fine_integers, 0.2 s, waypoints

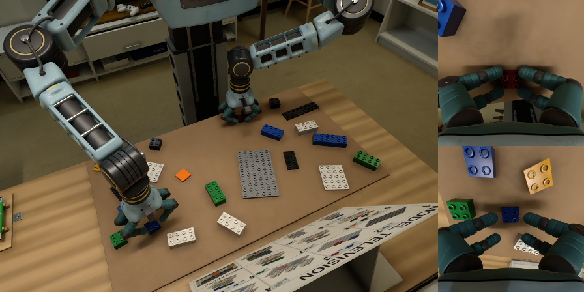R 504 -349 35, 0 0 -100, -23 97 0, 33, tips 19 -25 110, 19 25 109, -19 25 109, -19 -25 109. L 247 11 4, 0 0 -100, -18 -98 0, 20, tips 19 17 109, 19 -19 109, -19 -18 109, -19 18 109. Base. Camera 879 -294 682, -62 22 -75, 39 92 -5
50364,-34928,3493,3654,-31177,-48,3325,1858,-2495,10969,1857,2450,10920,-1857,2450,10920,-1857,-2450,10920,24679,1101,409,31272,-2821,5,1976,1856,1743,10902,1857,-1853,10932,-1857,-1820,10903,-1857,1782,10901,0,0,0

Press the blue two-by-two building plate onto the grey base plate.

50376,-34948,3489,3654,-31176,-51,3350,1858,-2508,10976,1857,2502,10902,-1857,2502,10902,-1857,-2503,10903,24869,1067,1024,31269,-2887,-3,492,1856,1144,10602,1857,-904,10432,-1857,-870,10403,-1857,932,10451,4,-1,0
